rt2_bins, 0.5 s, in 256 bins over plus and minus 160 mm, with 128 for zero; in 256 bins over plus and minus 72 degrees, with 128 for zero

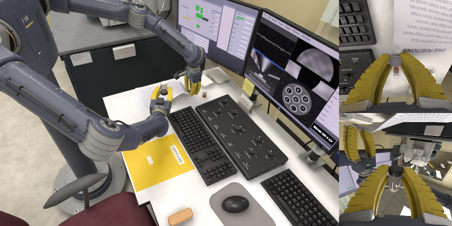R 580 4 899, 17 99 0, -99 17 0, 33. L 736 94 805, 1 1 -100, -39 92 0, 22. Camera 565 -848 1616, 3 69 -72, 100 -5 0

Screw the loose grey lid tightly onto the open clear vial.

0 128 128 128 128 128 128 255 91 106 206 129 129 142 250
